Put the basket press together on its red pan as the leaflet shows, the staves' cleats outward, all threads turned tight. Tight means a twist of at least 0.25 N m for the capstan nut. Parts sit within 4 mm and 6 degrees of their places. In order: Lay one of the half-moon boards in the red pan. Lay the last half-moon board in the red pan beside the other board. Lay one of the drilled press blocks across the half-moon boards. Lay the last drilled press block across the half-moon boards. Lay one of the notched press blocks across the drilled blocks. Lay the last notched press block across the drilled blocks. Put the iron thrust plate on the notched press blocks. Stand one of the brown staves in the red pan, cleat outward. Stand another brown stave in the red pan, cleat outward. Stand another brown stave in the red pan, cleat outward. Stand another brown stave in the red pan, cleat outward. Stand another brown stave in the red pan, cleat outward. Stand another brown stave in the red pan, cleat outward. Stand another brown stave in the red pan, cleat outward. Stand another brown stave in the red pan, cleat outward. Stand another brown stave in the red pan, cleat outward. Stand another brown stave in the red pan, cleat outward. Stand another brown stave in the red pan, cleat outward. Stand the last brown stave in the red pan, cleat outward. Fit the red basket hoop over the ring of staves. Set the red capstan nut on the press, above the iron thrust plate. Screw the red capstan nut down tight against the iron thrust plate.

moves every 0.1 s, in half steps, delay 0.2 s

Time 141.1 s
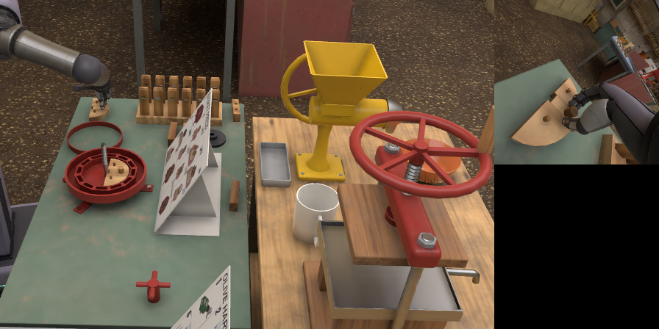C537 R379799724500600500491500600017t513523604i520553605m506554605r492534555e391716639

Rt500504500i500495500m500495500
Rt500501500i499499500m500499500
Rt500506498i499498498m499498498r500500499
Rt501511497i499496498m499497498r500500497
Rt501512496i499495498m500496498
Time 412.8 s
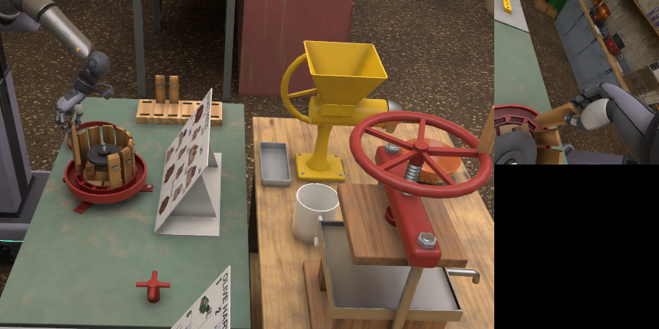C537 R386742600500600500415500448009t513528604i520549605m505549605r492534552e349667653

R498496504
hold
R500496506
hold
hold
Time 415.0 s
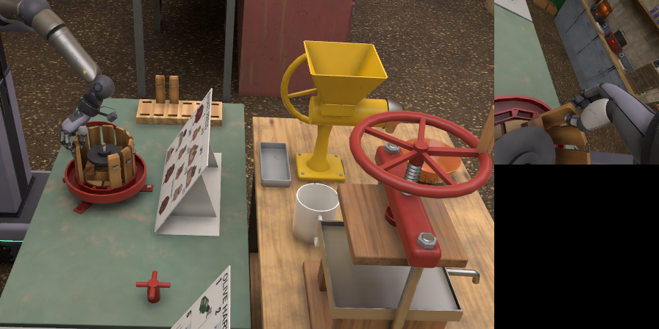C537 R387761601498600500414498449009t513528604i520549605m505549605r492534552e355678652

hold
hold
R498508504
R498518504
R499518501
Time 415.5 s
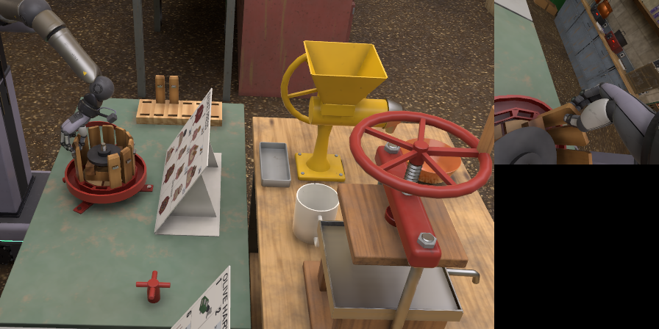C537 R387762601498600500414498449009t513528604i520549605m505549605r492534552e355679652

R499510501t500504499i500498500
Rt500501500i500499500m500499500
Rt500499500i500501500m500501500
Rt500498500i500502500m500502500
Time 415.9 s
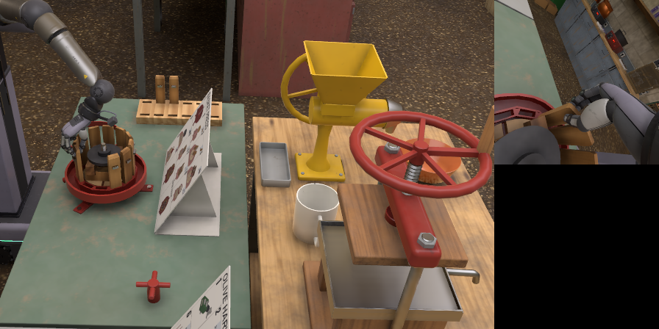C537 R387764601498600500414498449009t513527604i520549606m505549605r492534552e356680652

Rt500497500i500504500m500504500
Rt500496500i500505500m500505500
Ri500506500m500505500r500500502
Rr500500503
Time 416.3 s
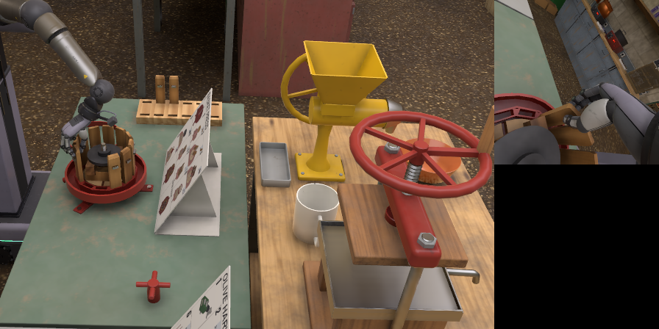C537 R387764601498600500414498449016t512524605i520553606m505553606r492534552e356680652

hold
Rr500500502
hold
hold
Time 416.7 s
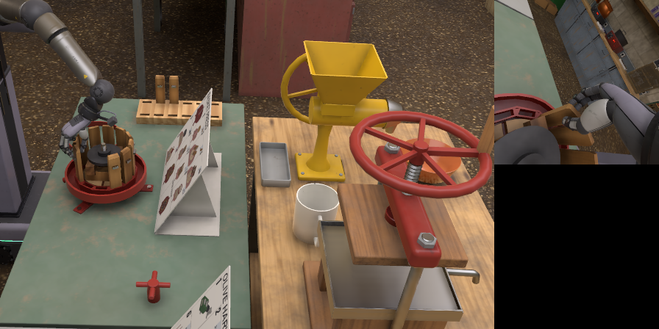C537 R387764601498600500414498449021t512523605i520557606m505556606r492534555e356680652

R500460503
R500420503
R501382510
R500372524500498500500e466422510
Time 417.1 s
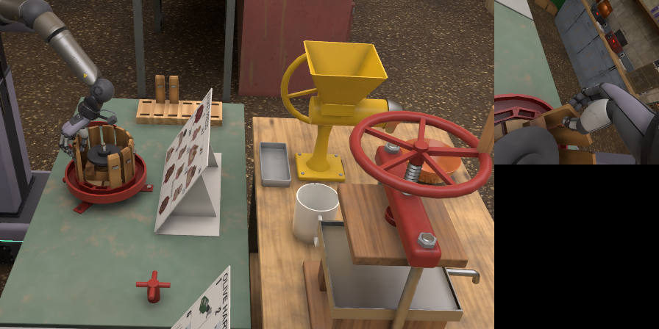C537 R387760601498600500414499449021t512522605i520557606m505556606r492534555e355677652

R507398556500494500500e471424519
R516438588500490500500e482434527
R523488620500486500500e501448537
R529522639500482500500e515464543
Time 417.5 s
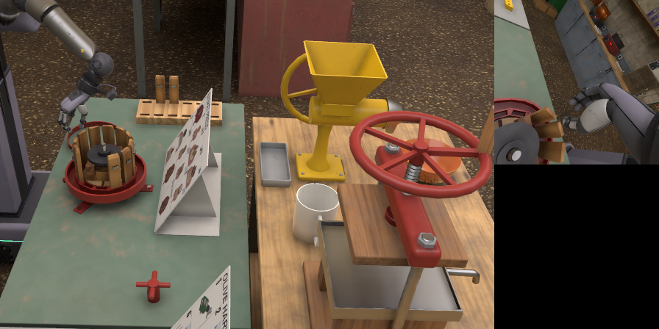C537 R388743608499600500416499447021t512522605i520557606m505556606r492534555e350664655

R533538649501474501500e528474548
R536542652501468501500t500499500m500501500e534482553
R538538655500460500500e540484558
R543534656501454499500e540486564
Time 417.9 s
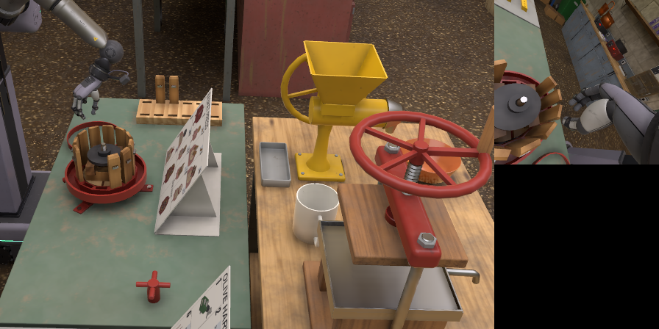C537 R394747631499600499423498436022t512522605i520557606m505556606r492534555e354659663

R545526656501446499500e541488568
R548522656501440499500e539490573
R550516655501438499500e538494577
R552514655501436499500e536498581
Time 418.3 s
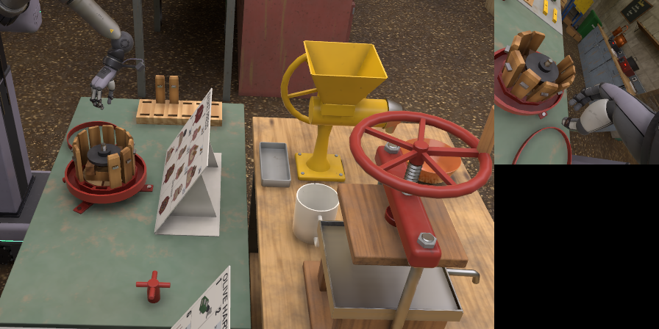C537 R402752656499600499445499417023t512522605i520557606m505557606r492534555e361657674

R554510654503438500500e535502582
R555510655503440500500e533508584
R555506655503448500500e533516584
R555506655501454499500e532522585
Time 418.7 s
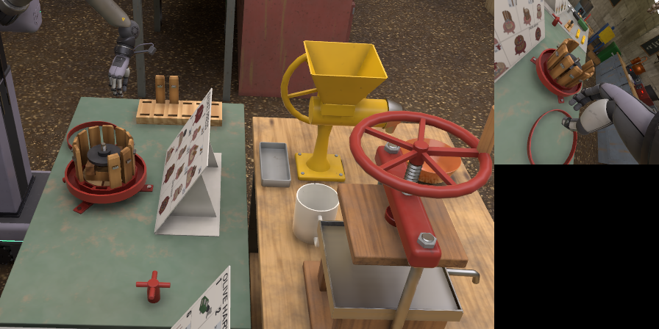C537 R411754681499600499477499403023t512522605i520557606m505557606r492534555e367657688

R555502655501464499500e530530586
R558502656501472499500e529540588
R560500654501482499500e528552590
R558502653e527566595
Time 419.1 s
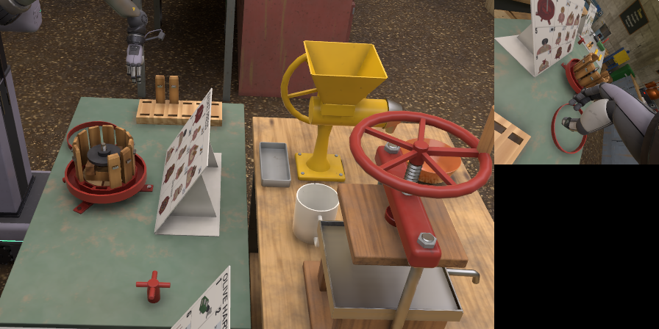C537 R421755706500600500500500400023t512522605i520557606m505557606r492534555e372661702

R553514641e526580593
R545530624e521590589
R532552585e517588566
R516564547e512574540
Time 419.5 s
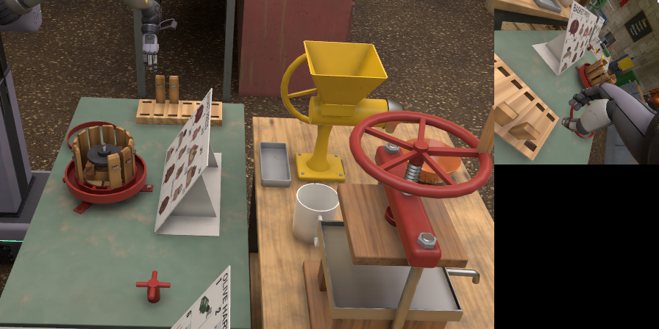C537 R429757727500600500504500400023t512522605i520557606m505557606r492534555e376669714

R505552517
R500530503
hold
hold
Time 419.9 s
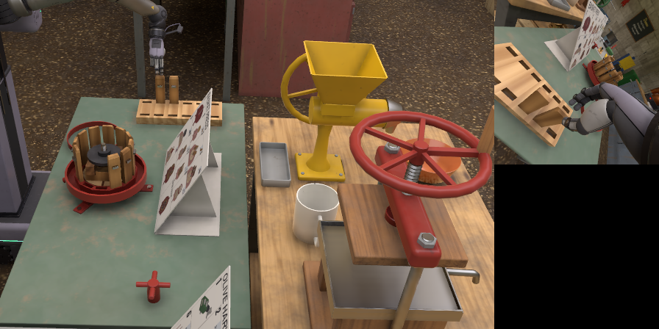C537 R433766735500600500504500400023t512522605i520557606m505557606r492534555e378683722

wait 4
R497498500
hold
hold
R499512499t500501500i500499500m500499500
R497528500i500498500
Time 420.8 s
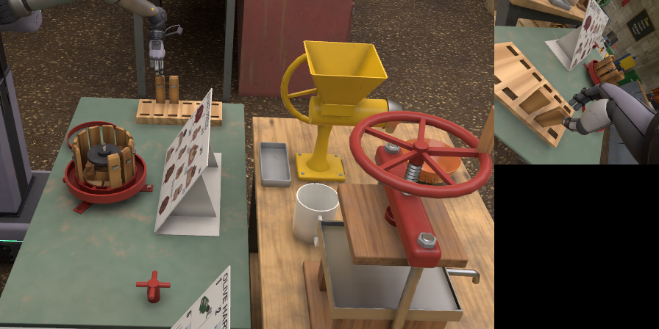C537 R433767735500600500504500400023t512522605i520557606m505557606r492534555e378683722

R497540500t501504499i499496499m500498499r500500499
R497542500t500502500i500498500m500498500r500500501
R499528501t500504499i500497499m500498499r500500499
R497516500r500500498
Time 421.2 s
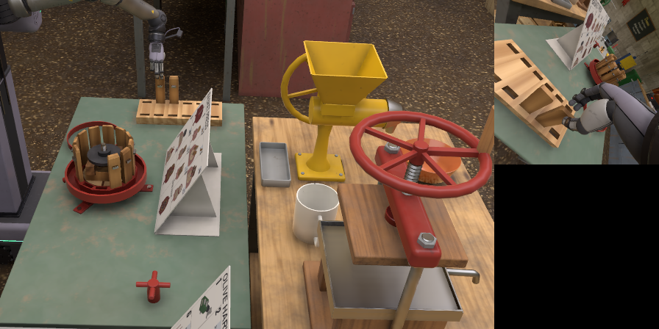C537 R432771735500600500504500400019t513524604i520554605m505556605r492534555e379687723

Rt500499500i499500500m501500500r500500501
Rt500501501i500497501m500497501r500500501
Rt500502501m500496501
R499498501i500495500m500495500
